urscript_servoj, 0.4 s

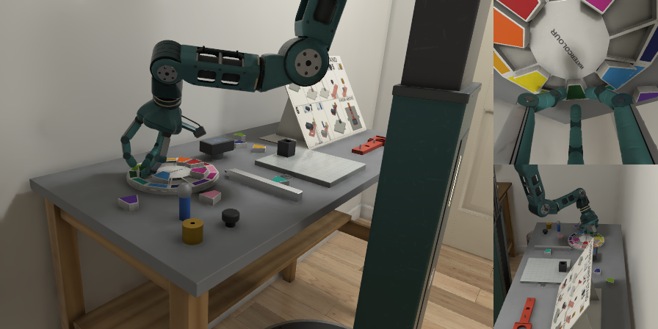R joints -42 7 88 -33 -90 -60, 413 236 37, 26 31 -91, -35 91 22, 27, tips 0 -24 153, 22 13 153, -14 8 149. Torso joints 775. Base. Camera -220 762 317, 53 -79 -32, -82 -57 5
servoj([-0.7415, 0.1169, 1.5399, -0.5707, -1.5649, -1.0534])
rq_move(209)
set_thumb([0.000, -0.024, 0.153])
set_index([0.022, 0.013, 0.153])
set_middle([-0.014, 0.008, 0.149])
set_torso([0.775])
set_base([0.000, 0.000, 0.0000])

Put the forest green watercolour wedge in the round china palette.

servoj([-0.7455, 0.1451, 1.5058, -0.5760, -1.5930, -1.0666])
rq_move(235)
set_thumb([0.000, -0.016, 0.150])
set_index([0.012, 0.009, 0.149])
